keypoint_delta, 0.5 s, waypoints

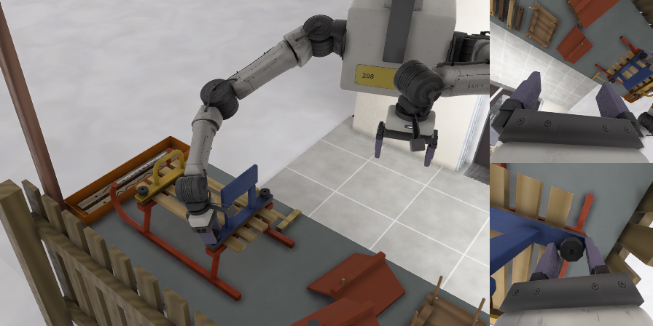R -119 1094 1062, 27 96 -6, -20 0 -98, 44. L 333 674 889, 0 100 0, -95 0 31, 94. Base. Camera 1298, -1 62 79, 100 2 0

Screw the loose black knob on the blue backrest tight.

R512500463419500543542500584 L500500500 B500500500
